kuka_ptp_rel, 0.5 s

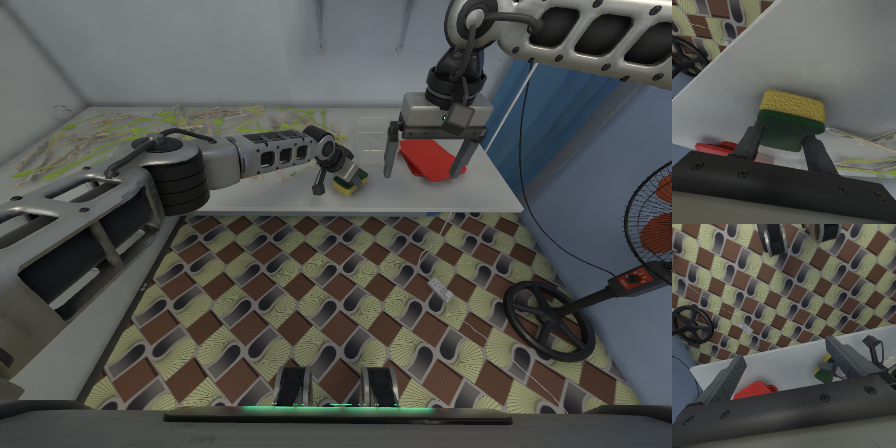R joints 102 39 -93 101 -80 93 -118, 440 -151 212, 0 0 -100, 0 100 0, 110. L joints 76 3 -100 44 89 -37 -3, 638 -40 24, 41 -41 -82, 71 71 0, 50. Torso joints 362. Camera 115 1 468, 62 0 -79, 1 -100 0

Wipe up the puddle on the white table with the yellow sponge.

R: PTP_REL {A1 0.06, A2 -0.05, A3 0.02, A4 0.00, A5 0.04, A6 0.06, A7 0.06}
L: PTP_REL {A1 2.55, A2 3.73, A3 -4.85, A4 13.05, A5 -8.13, A6 1.94, A7 15.29}
L: GRIP(48.9)
